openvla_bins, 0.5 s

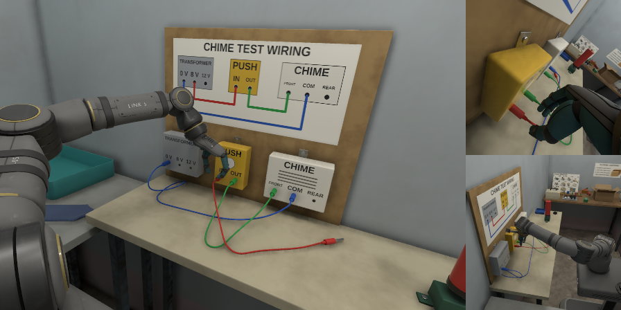R -53 48 674, -7 87 48, 91 26 -33, 25, tips 12 20 104, 17 59 105, 4 58 105. Base. Camera 1243, 9 -94 -33

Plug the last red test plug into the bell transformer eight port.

115 130 96 107 84 126 79 129 128 128 128 128 128 127 128 128 128 128 128
